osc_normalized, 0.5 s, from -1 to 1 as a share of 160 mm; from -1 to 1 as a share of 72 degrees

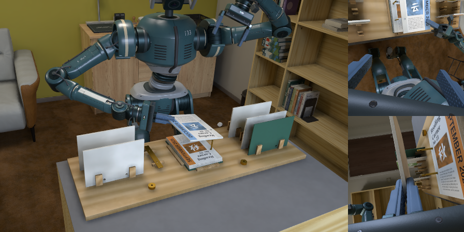R 396 -90 972, 39 91 -10, 5 -14 -99, 5. L 293 166 1268, 11 -41 -90, -21 -90 38, 110. Base. Camera 1456 -485 1609, -82 31 -48, 32 94 6

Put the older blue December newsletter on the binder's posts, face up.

[-0.007, 0.084, -0.179, 0.019, 0.023, -0.028, 0.99, 0.000, 0.000, 0.000, 0.000, 0.000, 0.000, -1.00, 0.000, 0.000, 0.000]
